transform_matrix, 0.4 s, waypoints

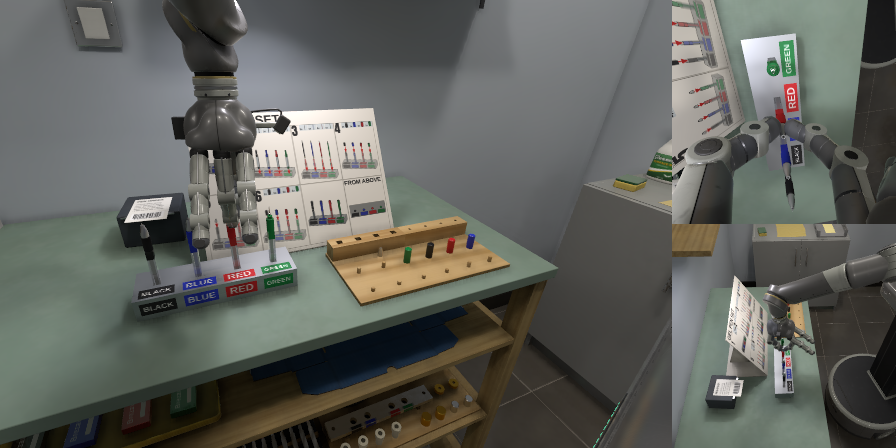R 662 17 147, -8 3 -100, -90 42 9, 2, tips 0 -15 175, 30 125 157, 0 10 177, -30 125 157. Camera 169 194 389, 69 -56 -46, -61 -79 3
matrix: -0.421 -0.903 -0.084 0.662 -0.907 0.420 0.033 0.017 0.006 0.090 -0.996 0.147; gripper: 0.002; thumb: 0.000 -0.015 0.175; index: 0.030 0.125 0.157; middle: 0.000 0.010 0.177; ring: -0.030 0.125 0.157

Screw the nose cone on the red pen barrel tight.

matrix: -0.411 -0.908 -0.085 0.662 -0.912 0.409 0.035 0.020 0.003 0.092 -0.996 0.145; gripper: 0.005; thumb: 0.000 -0.016 0.175; middle: 0.000 0.012 0.177
